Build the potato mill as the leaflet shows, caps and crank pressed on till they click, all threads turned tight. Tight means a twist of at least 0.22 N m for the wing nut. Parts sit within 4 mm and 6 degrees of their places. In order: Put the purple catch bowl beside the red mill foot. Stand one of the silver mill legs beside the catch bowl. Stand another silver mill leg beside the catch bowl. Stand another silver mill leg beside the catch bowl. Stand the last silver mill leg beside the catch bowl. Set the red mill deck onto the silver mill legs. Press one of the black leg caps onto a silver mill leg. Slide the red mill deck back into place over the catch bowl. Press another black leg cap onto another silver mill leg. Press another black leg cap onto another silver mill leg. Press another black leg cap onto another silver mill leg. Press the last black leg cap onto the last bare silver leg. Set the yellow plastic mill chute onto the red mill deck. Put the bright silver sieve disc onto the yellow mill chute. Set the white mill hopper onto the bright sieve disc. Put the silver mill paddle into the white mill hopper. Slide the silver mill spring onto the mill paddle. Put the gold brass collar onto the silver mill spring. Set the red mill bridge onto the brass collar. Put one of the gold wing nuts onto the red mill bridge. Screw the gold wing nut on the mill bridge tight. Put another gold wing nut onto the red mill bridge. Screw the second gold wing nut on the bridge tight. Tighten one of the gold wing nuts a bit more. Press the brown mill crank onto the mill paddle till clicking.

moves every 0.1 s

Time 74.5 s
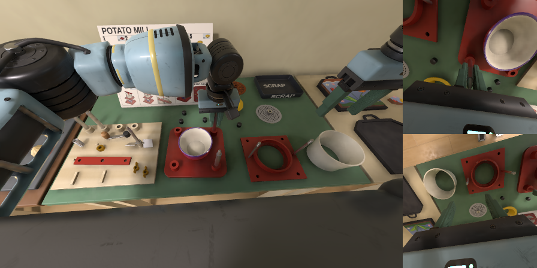C556 R582559304500600500400500494069e640527259 L513593323500600502400500493013e441533297 E496556

L500502497499500500500
L500501498
L500500500
L500498501
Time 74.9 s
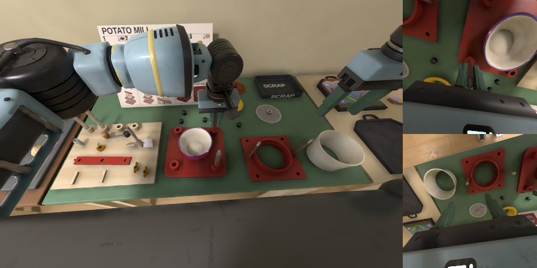C556 R582559304500600500400500494069e640527259 L513593323500600502400500493013e441533298 E496556

L500499501
L500501501
hold
L500502501
hold
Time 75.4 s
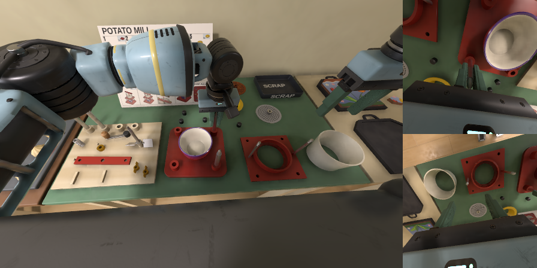C556 R582559304500600500400500494069e640527259 L514593324500600501400500493013e441534298 E496556

hold
L500502500
hold
L499502500
L498502500
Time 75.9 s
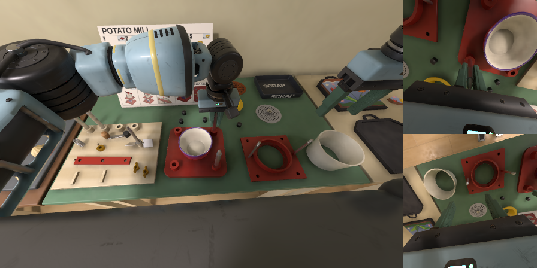C556 R582559304500600500400500494069e640527259 L513593323500600501400500493013e441534298 E496556

L497502500
L497502500
L496502500
L495502501
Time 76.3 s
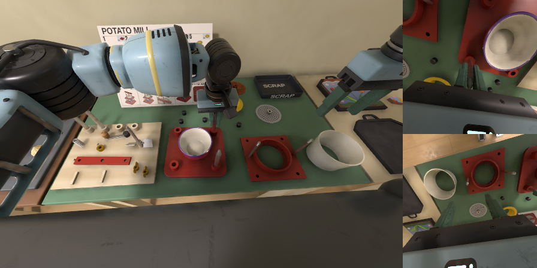C556 R582559304500600500400500494069e640527259 L513593323502600501400502494013e440534298 E496556

hold
L494502501
L496502501
L498503501500499501500
L499502501
